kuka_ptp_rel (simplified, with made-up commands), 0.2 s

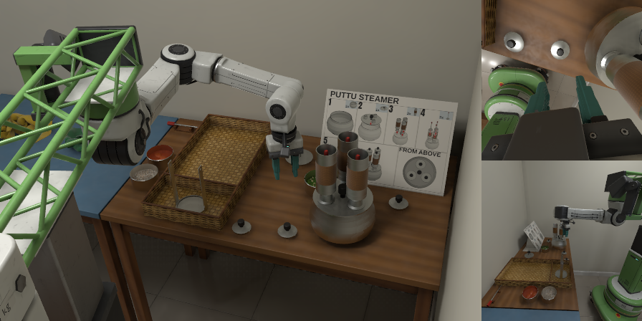R joints 4 92 100 103 -90 -79 -124, 576 -366 237, 0 0 -100, 28 -96 0, 42. Torso joints 473. Base. Camera -739 -492 1249, 79 15 -59, 13 -99 -8

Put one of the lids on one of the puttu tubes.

PTP_REL {A1 0.43, A2 -3.85, A3 3.58, A4 -1.46, A5 4.33, A6 2.74, A7 -0.02}
SET_torso({t1 -2.8})
